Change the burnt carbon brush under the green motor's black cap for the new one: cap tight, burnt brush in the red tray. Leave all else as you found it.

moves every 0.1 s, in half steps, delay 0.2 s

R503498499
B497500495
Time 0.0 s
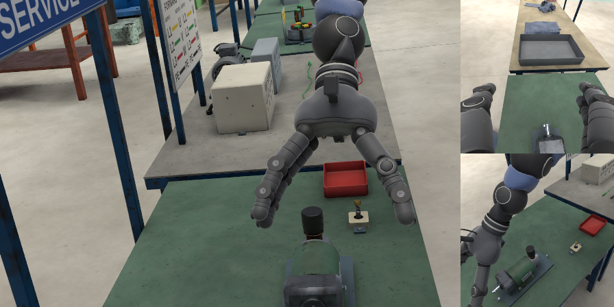C521 R519597431480565426403500526152t500408677i515590678m485590678e548510598

B490500483
B481501468
B473501454
B466501443
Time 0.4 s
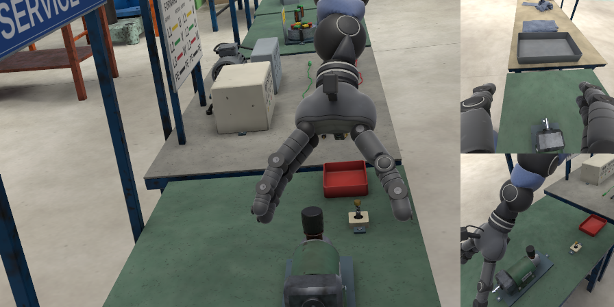C521 R520597438478565427404500529152t500408677i515590678m485590678e553510602

R504496497 B462502436
B460503433
B460502434
B464502440
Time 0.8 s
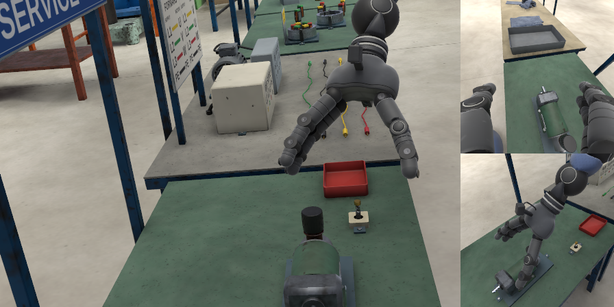C521 R532597471465564432411500546152t500408677i515590678m485590678e590510625

B469502448
B477501461
B486500477
hold
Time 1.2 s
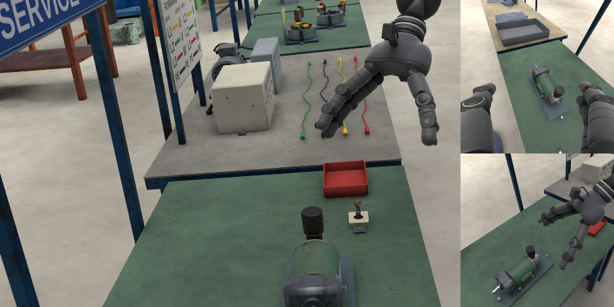C521 R549596499454564439420500560152t500408677i515590678m485590678e634510642

hold
hold
hold
hold
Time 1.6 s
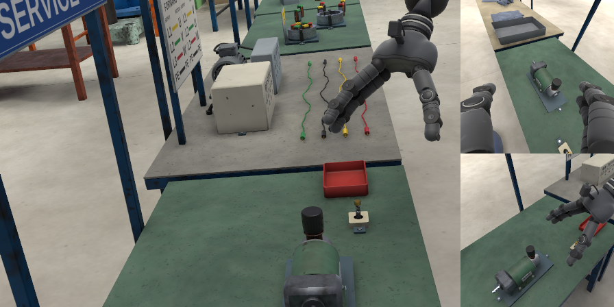C521 R550597503452565440422500563152t500408677i515590678m485590678e644510644

hold
hold
hold
hold
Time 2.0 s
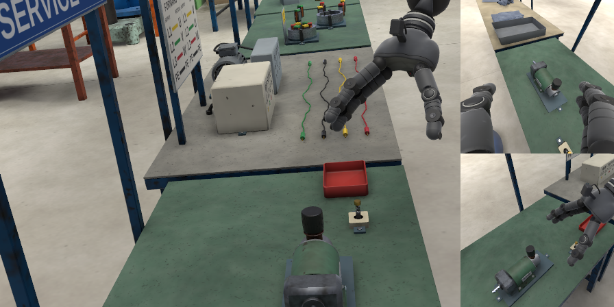C521 R551597503452565440422500563152t500408677i515590678m485590678e645510645

hold
R499498497493512487500t500506500i500494500m500494500
R496500495487526474500t500512500i500488500m500488500
R490502492480540462500t500511500i500489500m500489500
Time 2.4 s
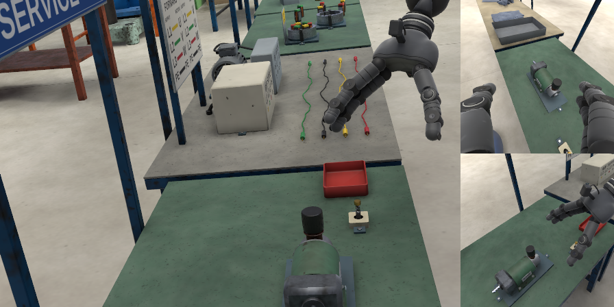C521 R551597503452565440423502563152t500408677i515590678m485590678e644510644

R486502492474550451500t500510499i500490499m500490499e480492482
R483504493473558446500t500507499i500489499m500489499e478488478
R485504494473562446500t500506500i500489500m500489500e475490475
R486504492475564447500t500506500i500488500m500488500e474492476
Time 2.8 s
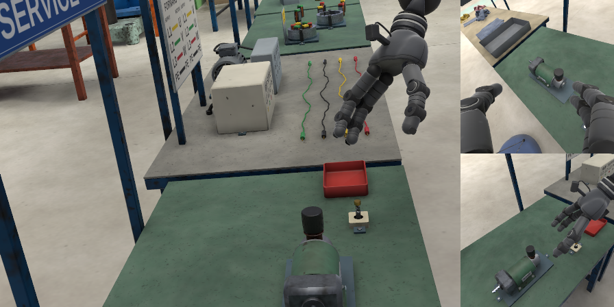C521 R548598502456570444453535581131t500422677i515576678m485576678e640508641

R486504492475566447500t500507500i500487500m500487500e471494475
R484504491476568448500t500508500i500488500m500488500e469496474
R484504491477568451500t500508500i500488500m500488500e471498475
R483504493477572451500t500508500i500488500m500488500e471500475
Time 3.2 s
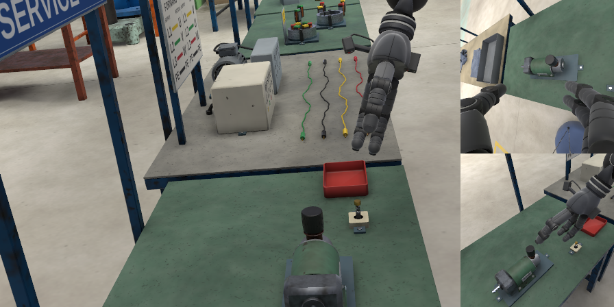C521 R544600502460577450516559579108t500430677i515561678m485561678e634506635

R483506493477574451500t500509500i500488500m500488500e469500474
R484506491479576452500t500509500i500488500m500488500
R484506491481578453500t500510500i500489500m500489500
R484506491481580455500t500510500i500495500m500495500e466504470
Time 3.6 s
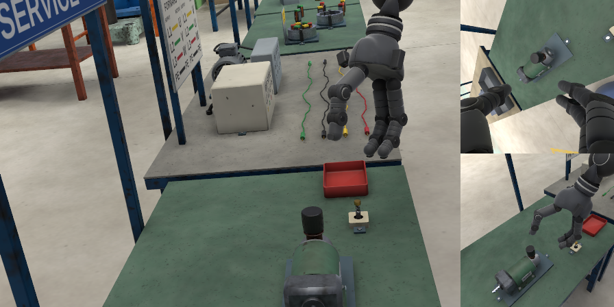C521 R540602501465583456574553542084t500440677i515547678m485547678e628505629

R484504491483580456500t500511500i500496500m500496500e467502468
R483506493485582457500t500512500e466506467
R484508491486582460500t500501500e464508466
R484506491489584462500t500507499i500492499m500492499
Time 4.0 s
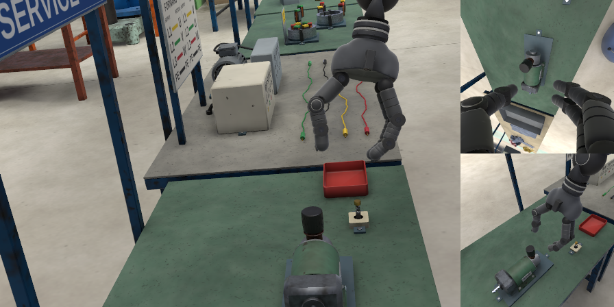C521 R537604500471588463595523481064t500453677i515539678m485539678e620505622

R483506493491586463500t500505500i500499500m500499500
R484508491490586465500t500508499i500496499m500496499e464514466
R484508491491586467500t500502500i500503500m500503500e467512465
R484508491494588469500e465514464
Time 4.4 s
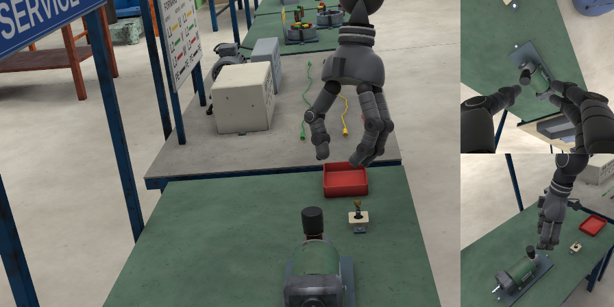C521 R533606498477593471566493425053t500460676i515535678m485535678e612507614

R484508491494590469500e463518463
R483508493497588473500e464516462
R483510493498588476500e465518460
R484508491499590477500e464518457
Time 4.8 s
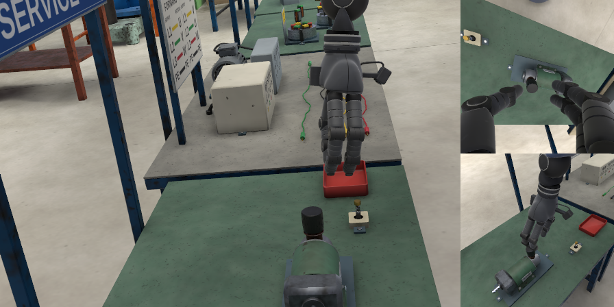C521 R529608497484596479501479402053t500461676i515537678m485537678e605510606

R484510491501592478500e464520457
R485510489502590480500e465520455
R484510491503588483500e476496448
R483512493504586484500e482484442
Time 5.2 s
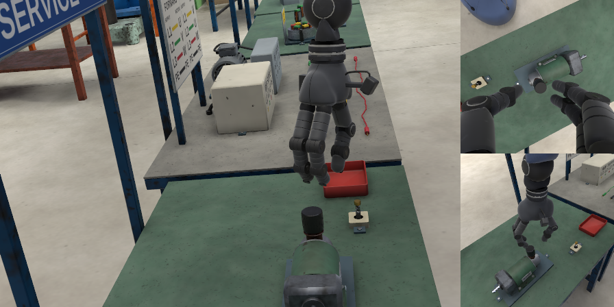C521 R525611496490599487435484426054t500461676i515537678m485537678e597513597

R486512492505586487500e486478439
R486512492507582488500e488476439
R488512493508574490500e488484443
R491514495507560495500e485504462
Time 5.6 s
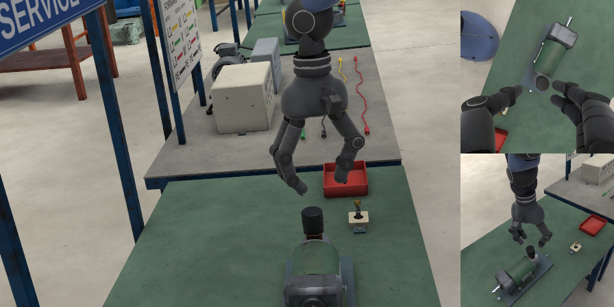C521 R521614495496600495402496483054t500461676i515537678m485537678e593510585

R493514496505542498500e483516477
R497510496503522499500
hold
R502500497500502500500
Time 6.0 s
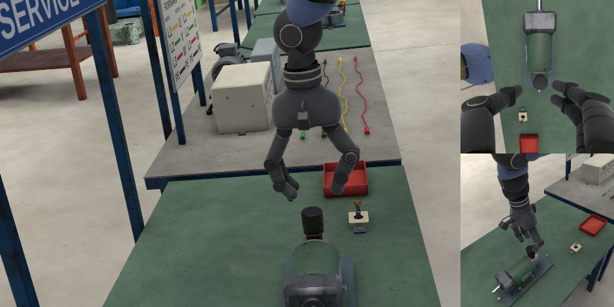C521 R519618495500600500403500523054t500461676i515537678m485537678e591509576

hold
hold
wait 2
R504494497
hold
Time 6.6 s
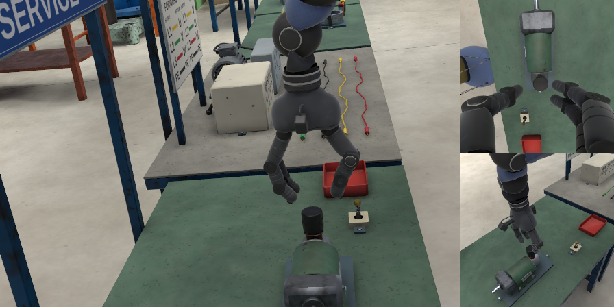C521 R519619495500600500403500525054t500461676i515537678m485537678e590510575

hold
R502498497
hold
hold
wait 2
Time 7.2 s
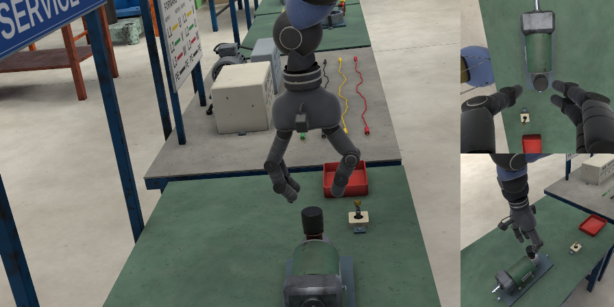C521 R519618495500600500403500525054t500461676i515537678m485537678e590510575

hold
R501514498500502500500t500504500i500496500m500496500
R499532497502504501500e483536502
R495542497502506501500t500504500e472564509
R495544497500506500500t500501500i500501500m500501500e467584518
R497538498500506500500t500506499i500496500m500496500e472580517
R501526498t500502500i500498500m500498500e481562510
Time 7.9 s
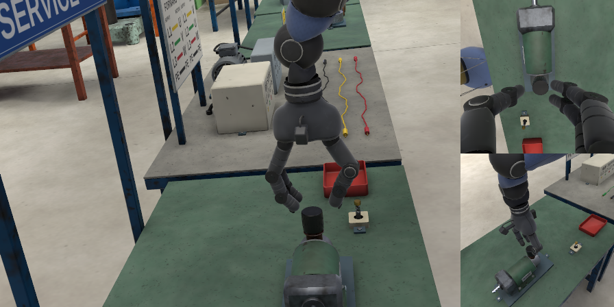C521 R519624494500600500404500527047t500465676i515534678m485534678e587517576

R504512497t500505499i500496500m500496500e488536505
Rt500512497i500491498m500491498
Rt500502500i500499500m500499500
Rt500496502i500501501m500501501
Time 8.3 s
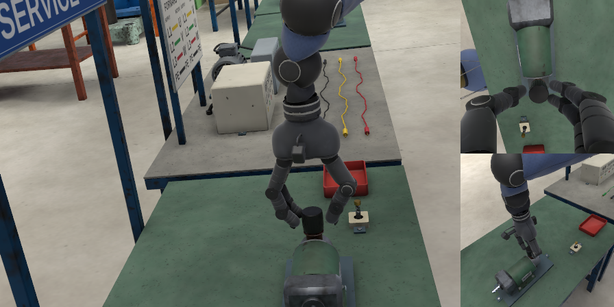C521 R518631495500600500405500530041t500468676i515532678m485532678e583529580

Rt500495502i500499501
Ri500497501
Ri500496500
Ri500495500
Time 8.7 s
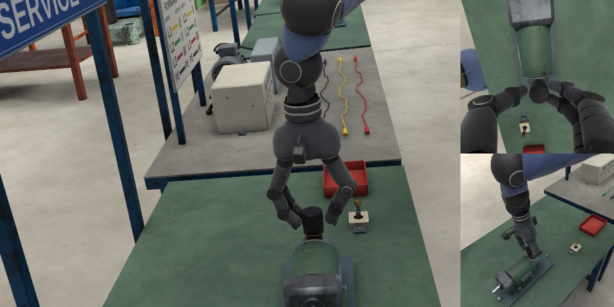C521 R518631495500600500405500530038t500469676i515529678m485530678e583530580

Ri500495500
Rt500504499i500497499m500496499
Rt500514496i500490497m500489497
Rt500523492i500483494m500482495
Rt500522491i500481493m500482494
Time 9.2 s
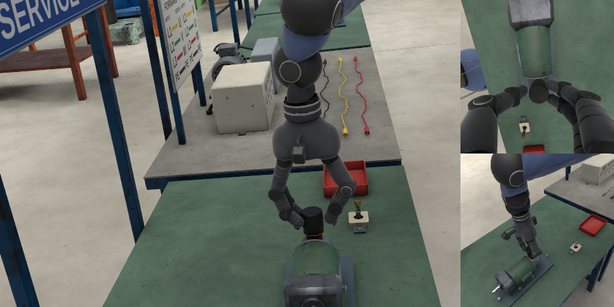C521 R518631495500600500405500530033t500471676i515525678m485529678e583529580

Rt500519492i500481493m500484495
R501496498500498500500t500514495i500485495m500488497
R501496498500478500500e506474490
R503496499500454500500
R503496499500430500500t500517494i500484495m500487496
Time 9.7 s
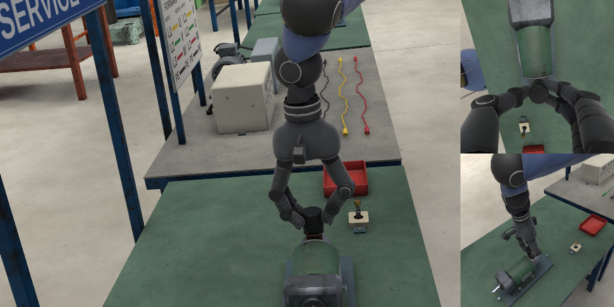C521 R518631495500600500404500529025t500477675i515523678m485524677e583530580

R503496499500412500500t500521492i500481494m500484495
R502496501500406500500t500522491i500480493m500483494
R500496500500406500500t500520492i500483494m500485495e507476488
R500496500500404500500t500522491i500481493m500483494
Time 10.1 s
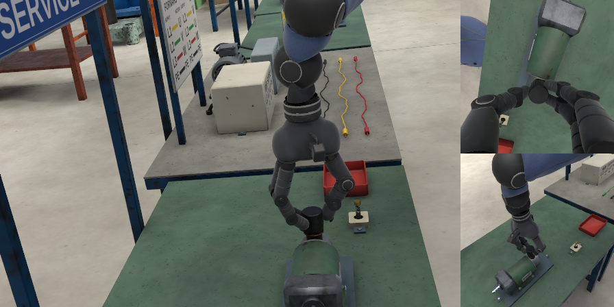C521 R518631495500600500402500480025t500476675i515522678m485524677e585523578

R500496500500402500500e507472483
R498496499501402498500
R499496497501402498500e507472479
R499496497500402500500
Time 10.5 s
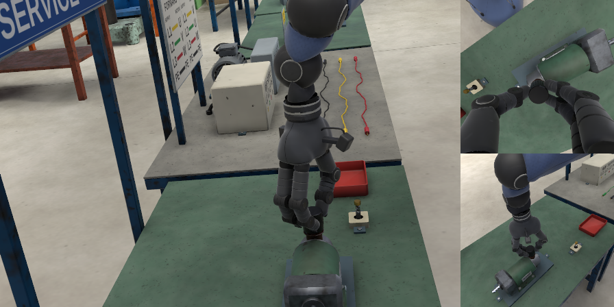C521 R518631495500600500441500419024t500476675i515522678m485524677e587517576

R499496497500402500500e509472480
R497496496500400500500
R498496495500400500500e510468474
R498496495500402500500
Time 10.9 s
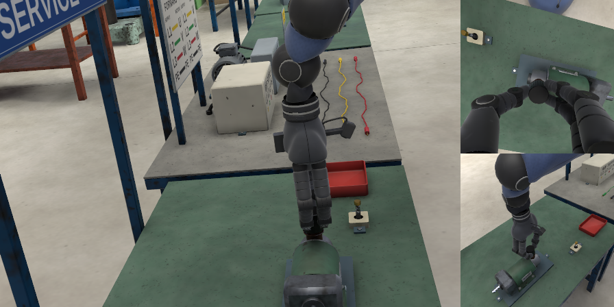C521 R517631496500600500512500401024t500476675i515522678m485524677e589510572

R500498496500402500500e511470472
R500496496498402499500
R501496494498400499500e510470469
R501496494500398500500
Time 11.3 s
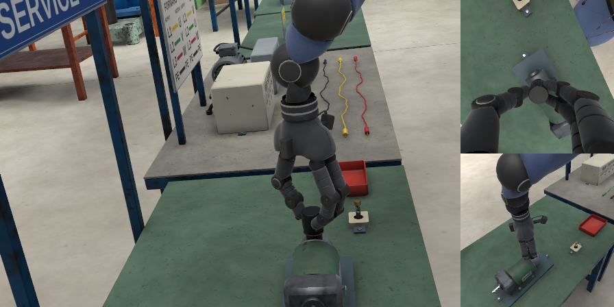C521 R517631495500600501578500437024t500476675i515522678m485524677e592502566

R502496492500396500500
R502496492499398502500e514472462
R504496493499396502500e516470459
R504496493500396500500e514472458
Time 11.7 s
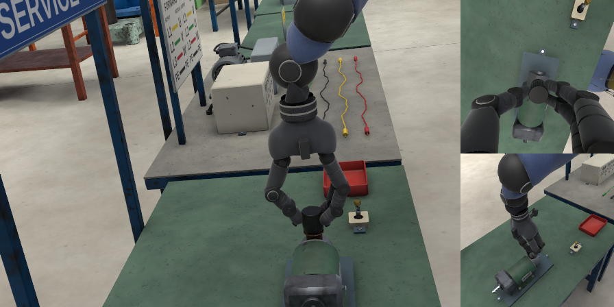C521 R516631495500600501599500510024t500476675i515522678m485524677e595495559

R504496493498396499500e513474457
R506496494498398499500
R505496496500402500500
R505496496500406500500
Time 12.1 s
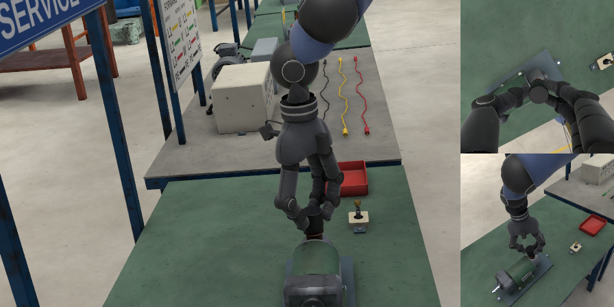C521 R517631494500600500562500579024t500476675i515522678m485524677e600487549

R506494497500408500500e504492480
R506492497500406500500e499500497
R505492498498406499500e498504503
R505490498498406499500e497504501
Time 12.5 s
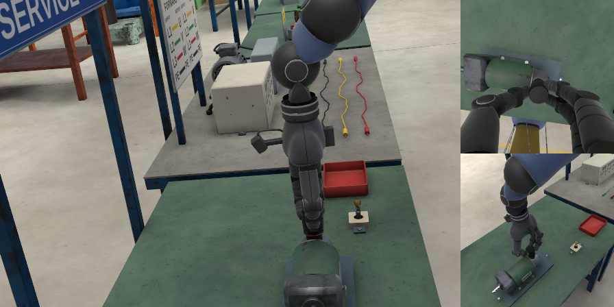C521 R517631494500600501493499600024t500476675i515522678m485524677e603482542

R505490498500406500500e497504501
R504490500500406500500e496504503
R504488500500414500500e496504503
R503490499500430500500e495504502
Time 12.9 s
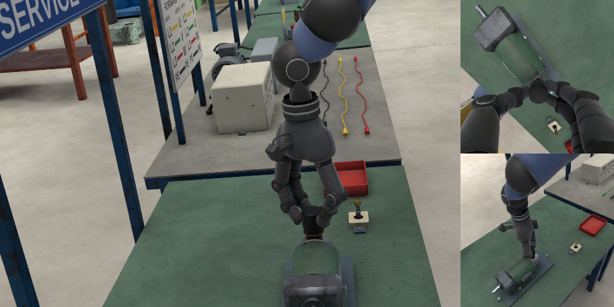C521 R518630494500600500428500569024t500476675i515522678m485524677e603482542

R503490499500450500500e496506500
R503490499500476500500e496506500
Re496506500
R501490498
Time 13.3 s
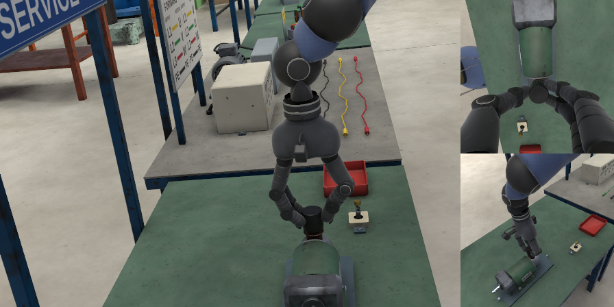C521 R518630494500600500402500522024t500477675i515522678m485524677e604481543

hold
Rt500513495i500488496m500489497
R501492498t500502499i500498499m500498499
R503494499502502501500t500499500i500501500m500501500
R503498499502506501500t500498500i500503500m500503500
R501500498500516500500t500497500i500503500m500503500
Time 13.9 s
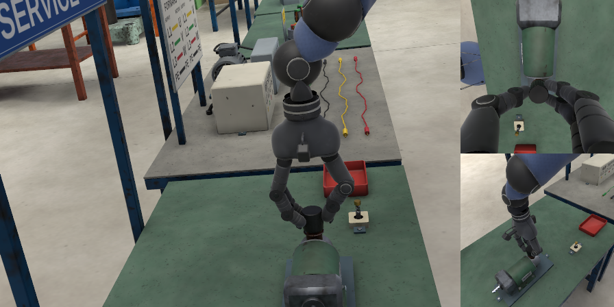C521 R518630494500600500402500520026t500476675i515523678m485524678e604481543

R501500498500534500500t500495500i500506500m500504500
R501500498500556500500t500495500i500507499m500504500
R500500496500580500500t500496501i500505500e471540548
R502500497500596500500i500502500m500501500
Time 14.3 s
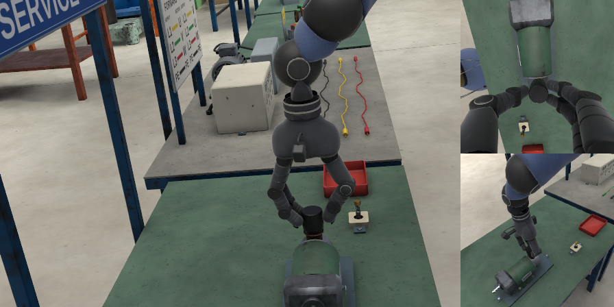C521 R518630495500600500406500533033t500472676i515527678m485528678e603483544

R502498497500602500500
R501496494502602501500
R500498496503602499500
R499498497500604500500
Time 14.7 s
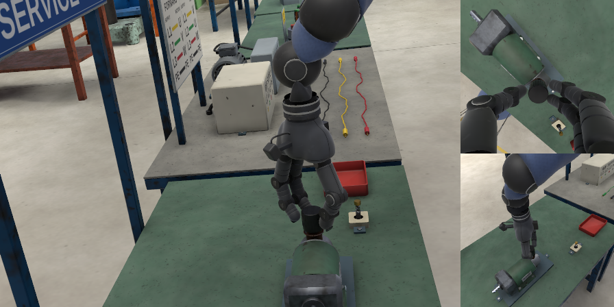C521 R517630494500600499449500586041t500468677i515531678m485531678e598490555

R498498499500602500500
R501498498502602501500e479538521
R501498498502602501500
R501498498502602501500
